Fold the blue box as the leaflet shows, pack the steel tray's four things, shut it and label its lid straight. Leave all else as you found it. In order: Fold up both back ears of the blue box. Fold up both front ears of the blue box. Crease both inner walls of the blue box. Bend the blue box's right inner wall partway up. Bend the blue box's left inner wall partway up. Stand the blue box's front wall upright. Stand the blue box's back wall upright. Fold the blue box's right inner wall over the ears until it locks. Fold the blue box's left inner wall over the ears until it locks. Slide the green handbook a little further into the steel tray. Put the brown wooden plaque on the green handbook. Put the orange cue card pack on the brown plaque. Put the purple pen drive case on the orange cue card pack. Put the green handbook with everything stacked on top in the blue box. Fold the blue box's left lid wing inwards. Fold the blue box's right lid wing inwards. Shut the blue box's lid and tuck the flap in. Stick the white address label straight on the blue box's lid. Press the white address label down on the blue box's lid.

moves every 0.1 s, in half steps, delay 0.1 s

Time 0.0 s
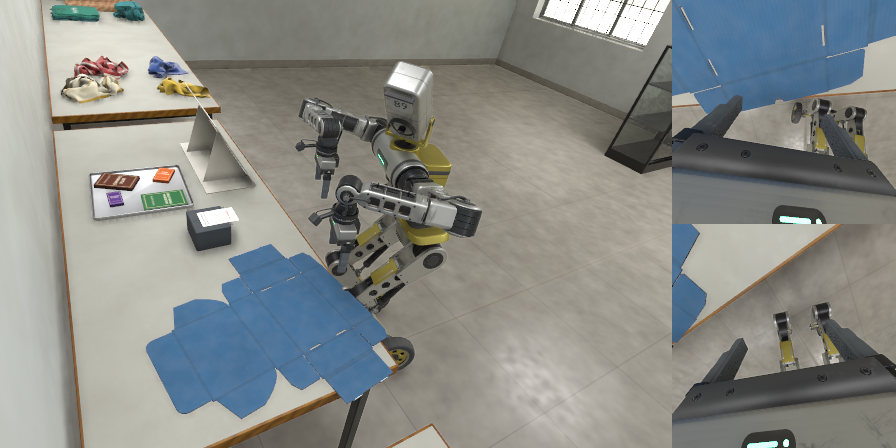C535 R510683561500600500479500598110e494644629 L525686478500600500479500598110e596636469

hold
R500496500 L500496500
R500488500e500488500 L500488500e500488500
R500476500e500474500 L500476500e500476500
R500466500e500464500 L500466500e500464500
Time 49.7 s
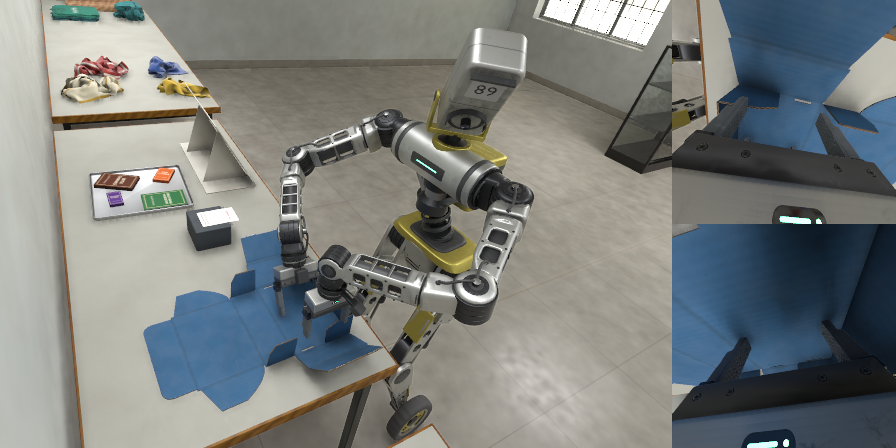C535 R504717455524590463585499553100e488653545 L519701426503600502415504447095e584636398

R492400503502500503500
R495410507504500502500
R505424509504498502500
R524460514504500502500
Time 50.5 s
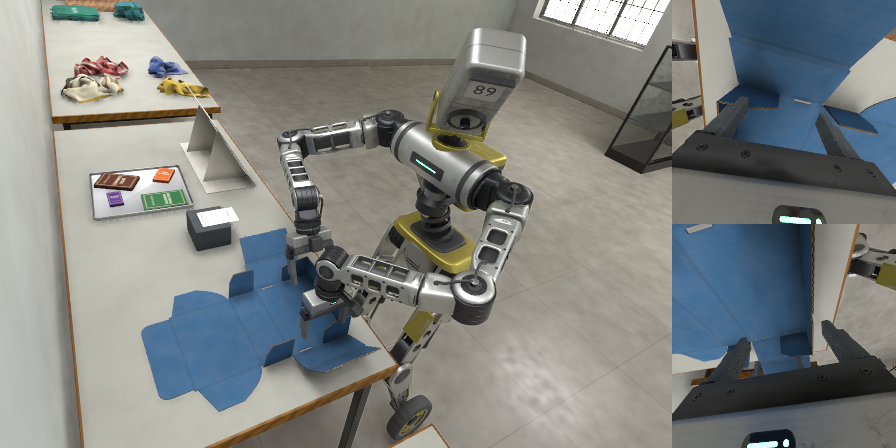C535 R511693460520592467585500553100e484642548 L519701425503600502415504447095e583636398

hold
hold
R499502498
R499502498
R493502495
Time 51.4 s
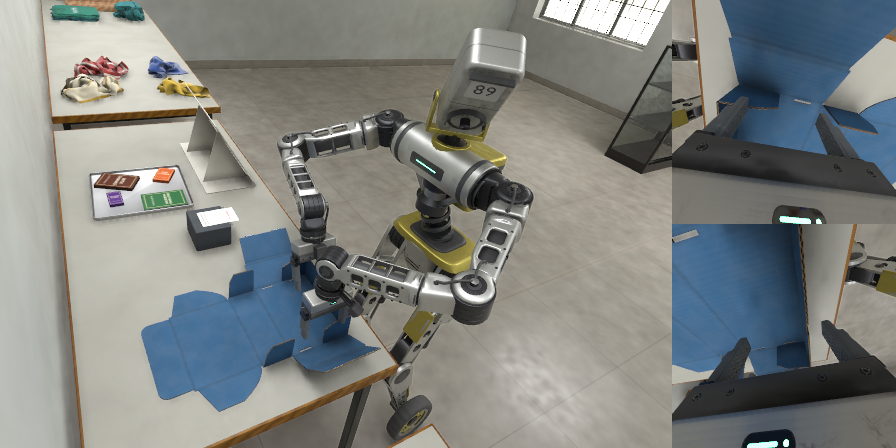C535 R512701460516595474585500553100e484643545 L519701425503600502415504447095e583636398

R483602488530500519500
R487572493520500512500
R495540497507500502500
R496526501503500495500
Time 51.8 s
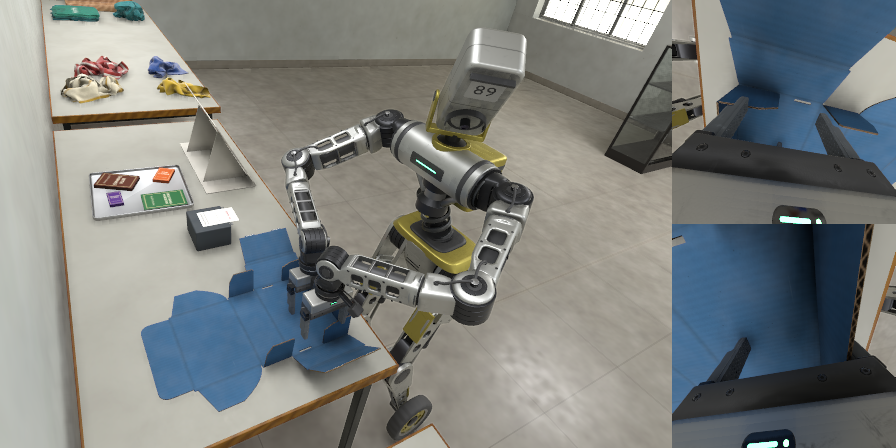C535 R510718458506599491585499553100e490649532 L518701425503600502415503447095e583636398

R496534501505500491500 L491510492
R496536501 L474484480497500505500
R496536501505500491500 L450456463495502507500
L428466450495502509500
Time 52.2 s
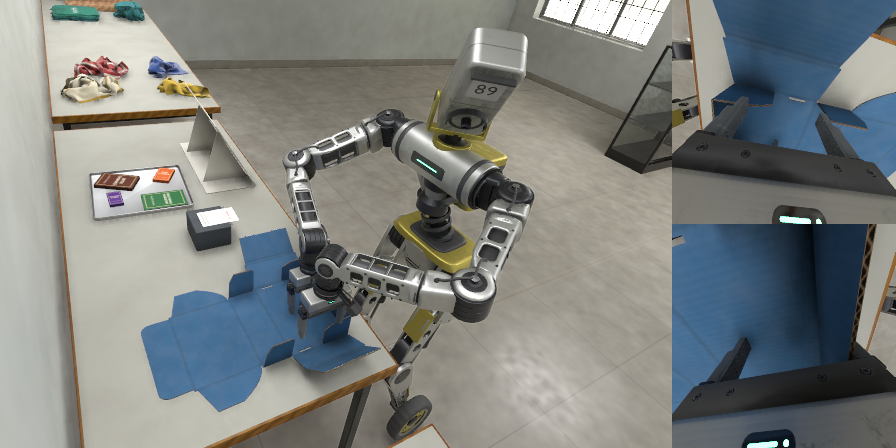C535 R510718458507599492585499553100e490649531 L515698423501600500415501447094e583635399

L415498444495500509500
L418526448495500509500
L427542456493500508500
L455566472
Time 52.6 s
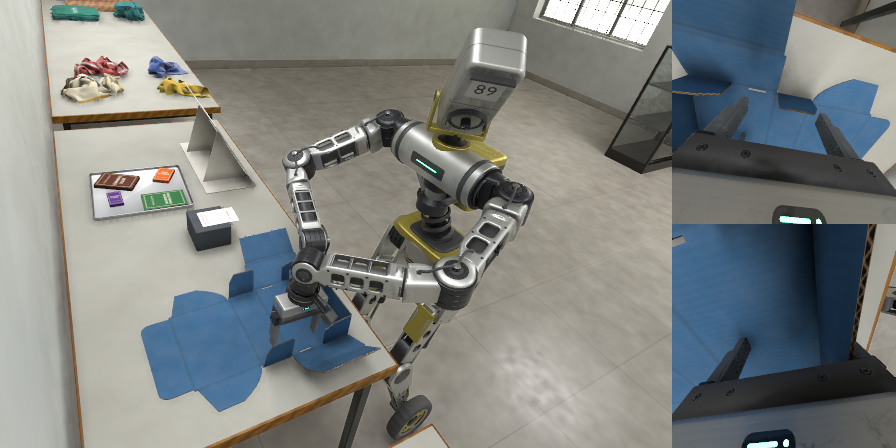C535 R510718458506599492585499553100e490649531 L497699411494600496415492448094e571634406

L484578490
L507556502
L517520509
L523492513503500498500
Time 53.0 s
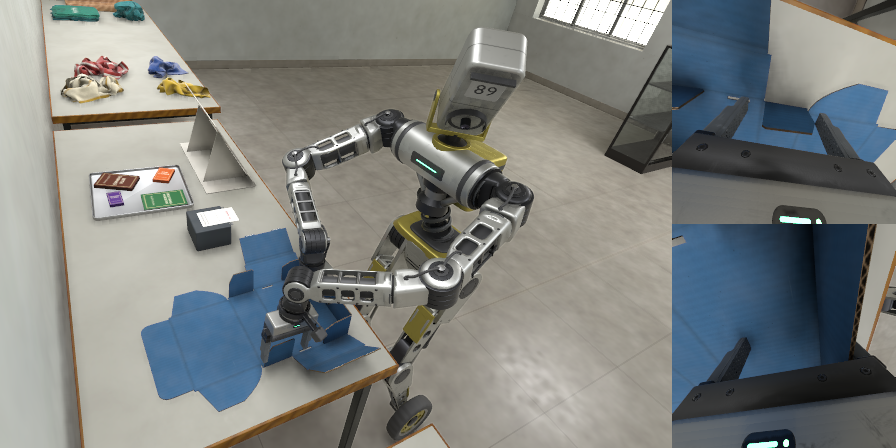C535 R510718458506599492585499553100e490649531 L497709411493600495415491448094e570639409

L527480515505500493500
L529478518505500491500
L535480521507500489500
L539484523509502488500
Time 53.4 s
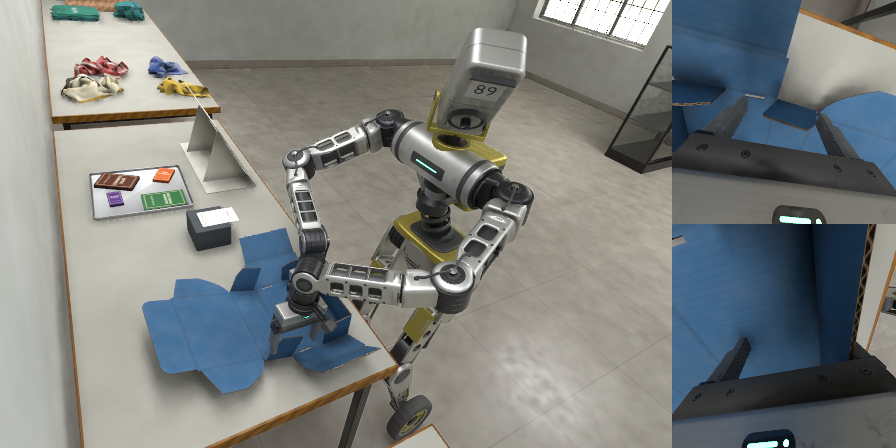C535 R510718458506599492585499553099e490649531 L502703414494600496415493447095e574637405

L540490525506502488496
L541498526
L544506527504500492492
L544514527
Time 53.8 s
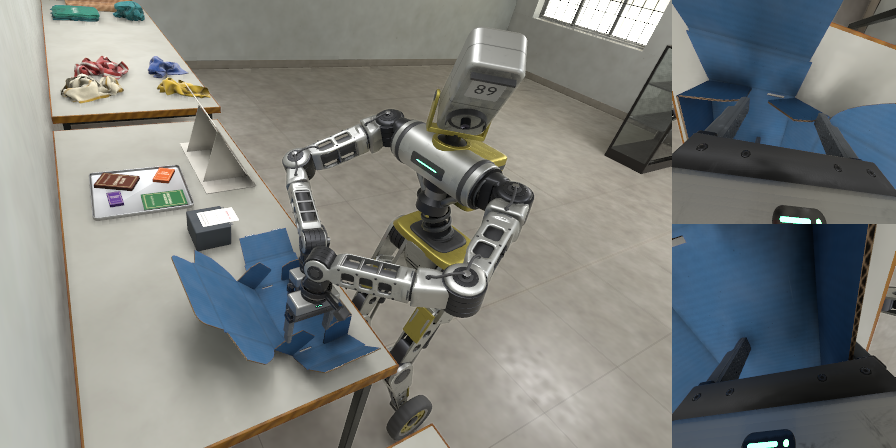C535 R510718458506599492585499553099e490649531 L509698419497600498415496448084e579635401

L542524528504500492492
L538530526
L535534521
L521532511
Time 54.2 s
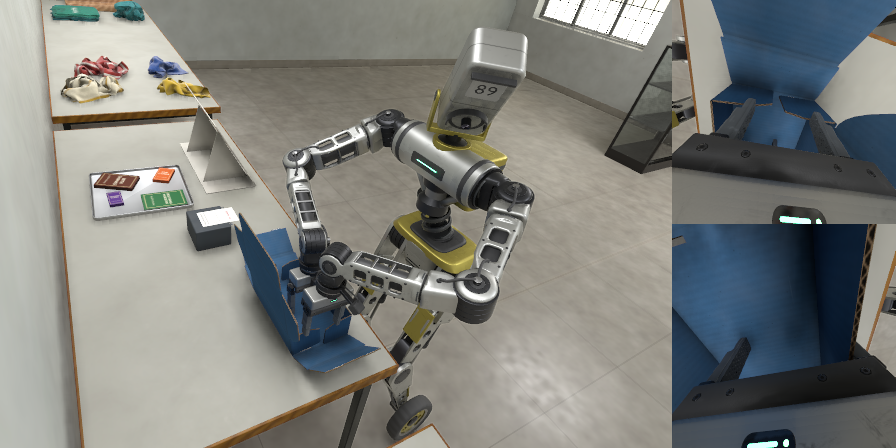C535 R510718458506599492585499553100e490649531 L519700425497600498415497447076e585636398

L507528502505500493492
L503528500
L498526494502500496500
hold
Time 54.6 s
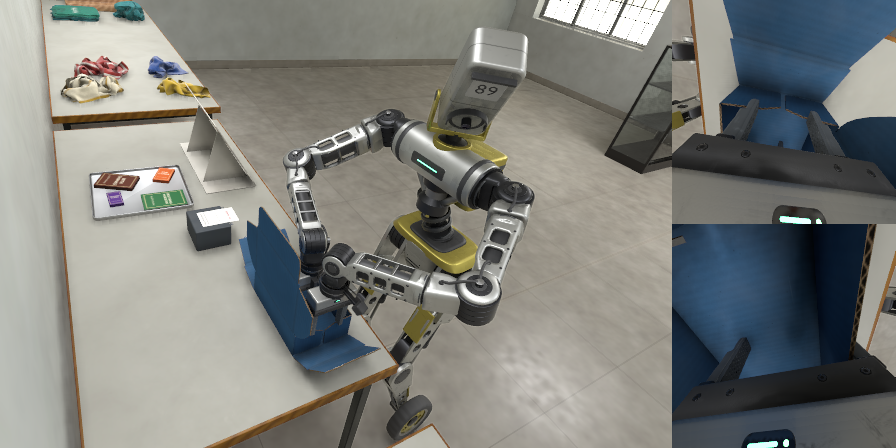C535 R510718458506599492585499553100e490649531 L519700426498600500415499448068e585636398

hold
L498526494500500497492
hold
hold
hold
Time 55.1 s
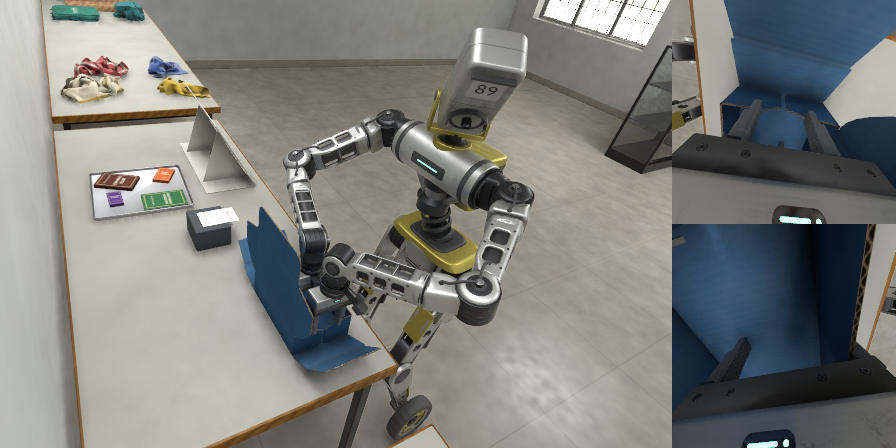C535 R510718458506599492585499553099e490649531 L520701426498600500415499448059e585636398

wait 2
R494496518499500493500e487490526
R491456537493500498500
R487420548489502496500
R483410556492500493500
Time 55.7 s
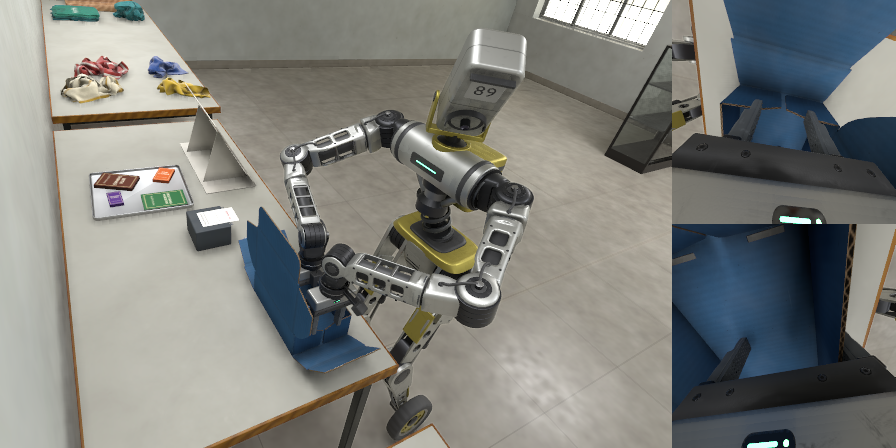C535 R509714462506599489585501553100e487646536 L519700426499600500415499448059e585636397

R473416559 L498526494
R463422560499498496493
R451438564496494498500
R439460571493486501485
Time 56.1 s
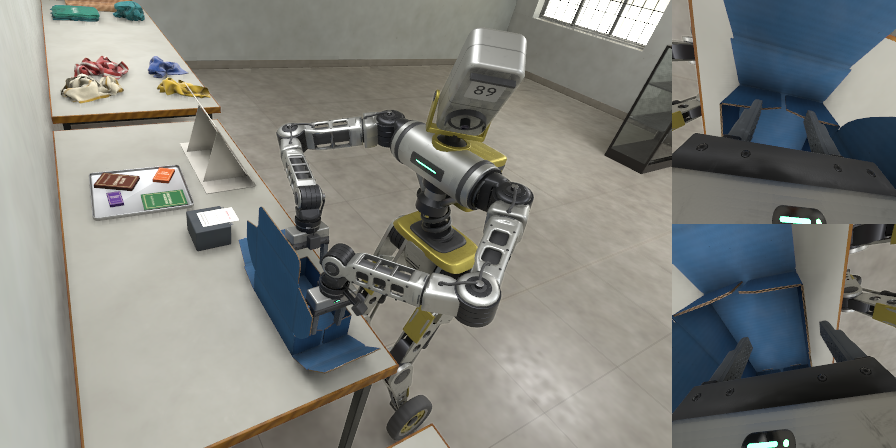C535 R503695475509598485585501553093e482637553 L519701426498600500415499448059e585636397

R430484573491480502500
R425498572490478503480
R425504572488476504500
R423506574488476504481
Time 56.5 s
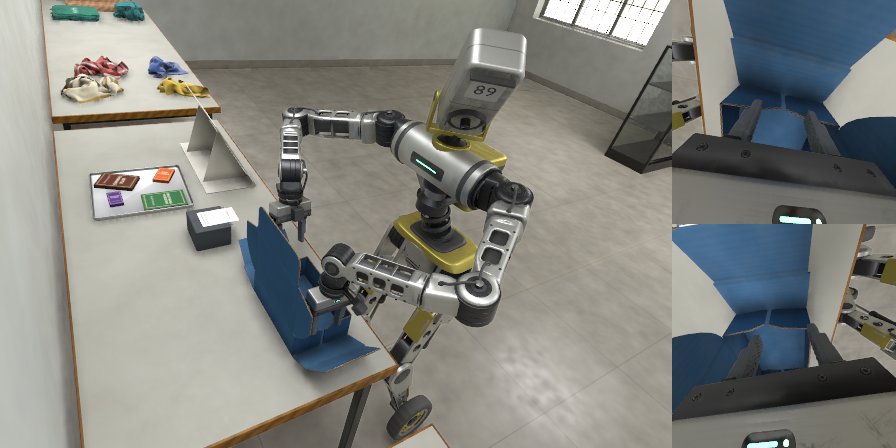C535 R489689491509597479577506563058e484632574 L519701426499600500415499448059e585636397

R423506574488476504500
R425508572488476504481
R425510572487474503500
R430518566485472504480
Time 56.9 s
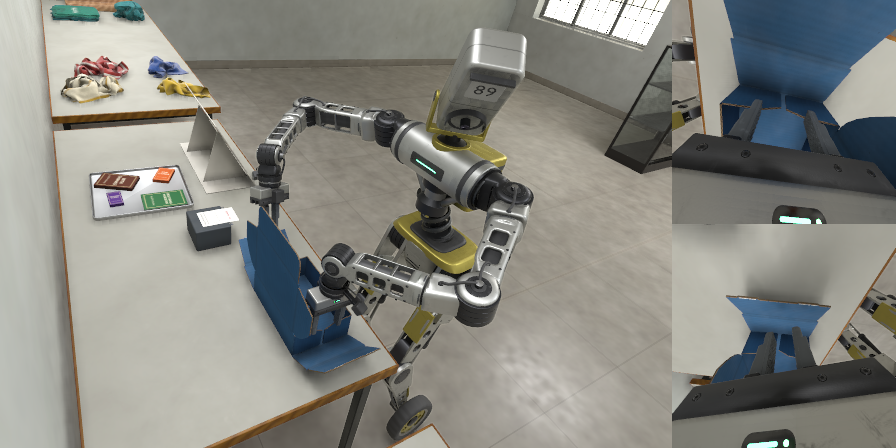C535 R473690508510595471565516575020e491629591 L519701426499600500415499448059e585636397

R454546539479472506500
R483572508475472504500
R505574481477476503500e498522491
R513560464480482500500e494524482
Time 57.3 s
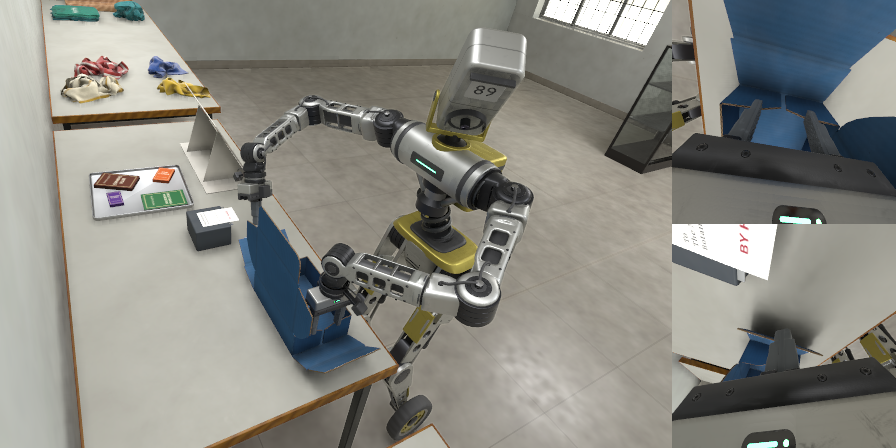C535 R463699517515590459548529583000e495631596 L519701426498600500415499448059e585636397

R510536471e493516485
hold
R498502497500500500500
hold
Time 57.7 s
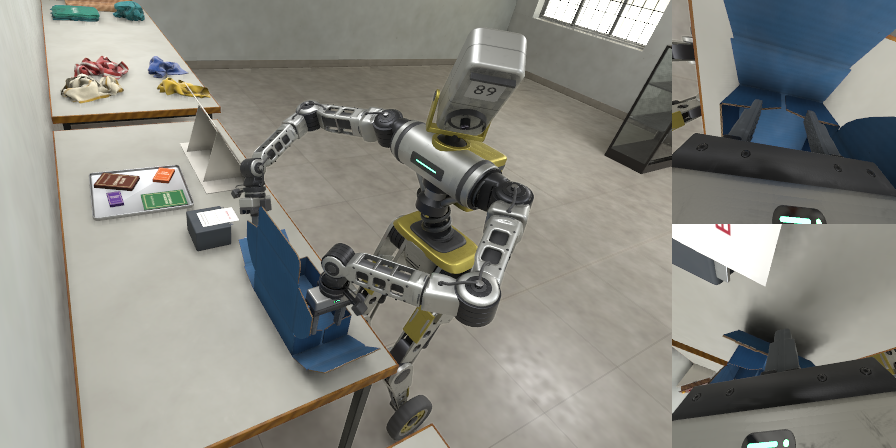C535 R466707512518586453541537583000e493634593 L519701426498600500415499448059e585636397

hold
R509482483499490508500
R518462465498480517500
R522454457498476520500
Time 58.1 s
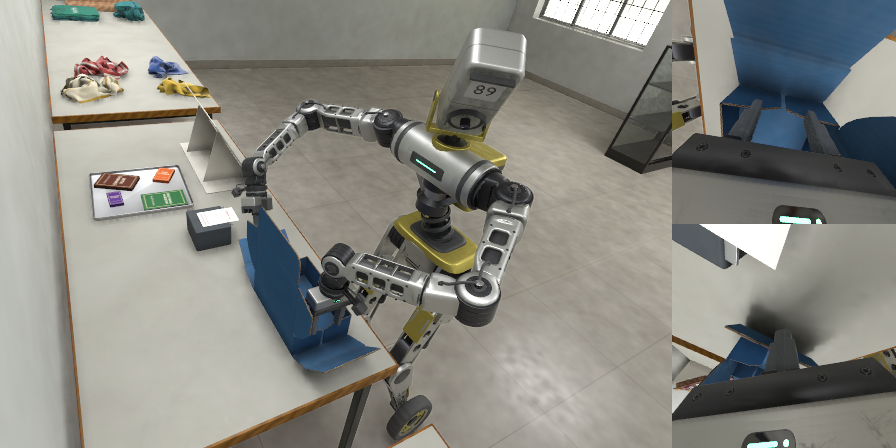C535 R467704510517586453535540585000e493634594 L519701426499600500415499448059e585636397

R524458456496474521500
R524464453491468525500
R525470447487464528510
R525480445484460535509
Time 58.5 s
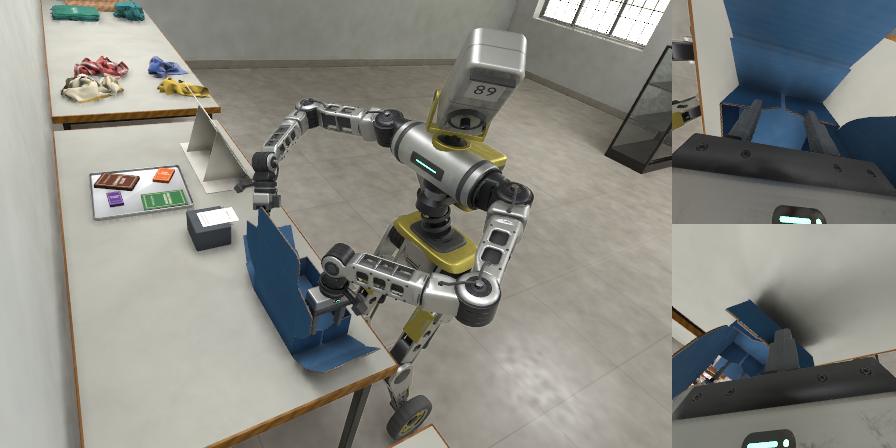C535 R473695500511587451507548587000e492632593 L519701426498600500415498448059e585636397

R525492445484458538523
R525506445483458539500
R521516445483458539525
R519524444484460538500
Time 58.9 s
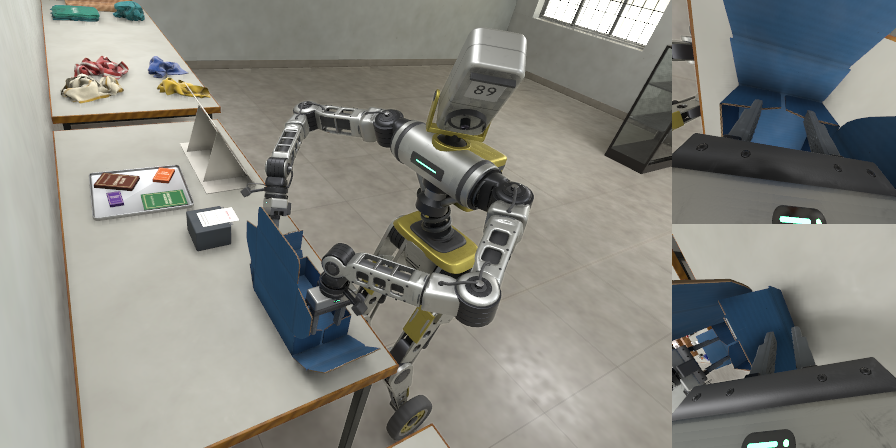C535 R479693489503582442466555576038e491634590 L519701426498600499415498448059e585636397

R519528444488466533507
R522534450499480521500
R523540459513494513500e482520448
R520546471530506515500
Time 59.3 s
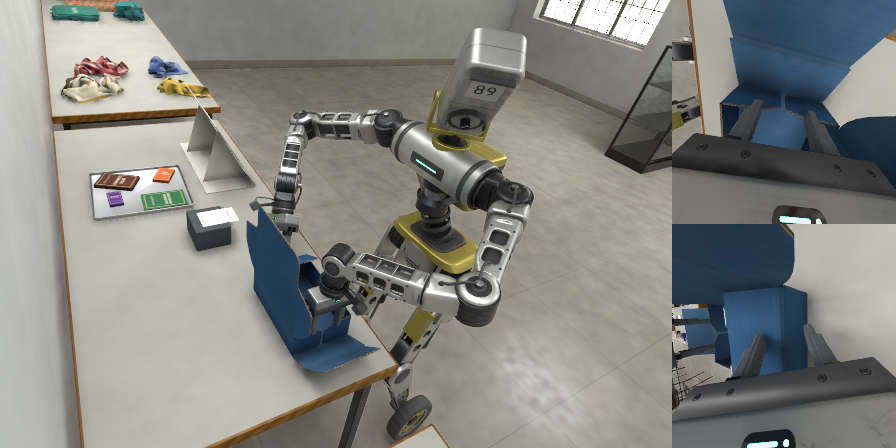C535 R483698478498579438440548563054e489639583 L519701426498600499415498448059e585636397

R516548482543518522492
R505552493547524527500
R494554502542524528491
R488550501529520528500
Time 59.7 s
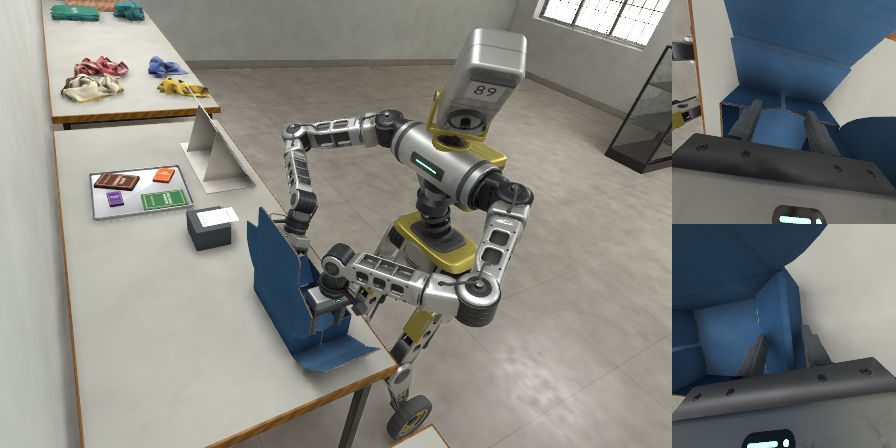C535 R487707475478591464442518580037e485644566 L519701426498600500415499448059e585636397

R487546500518514526496
R488530501508508517500
R491514502
R489506509
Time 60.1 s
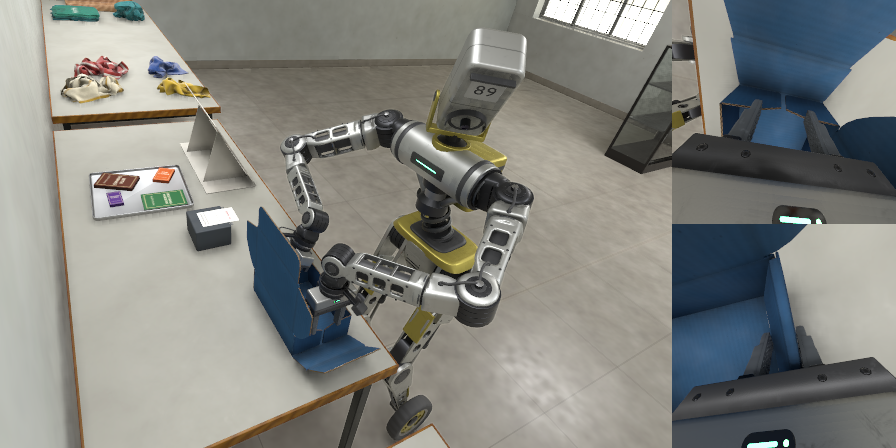C535 R485714475461589476448501585033e486649555 L519701426498600500415499448059e585636397

R487504513502500499474
R489502511
hold
hold
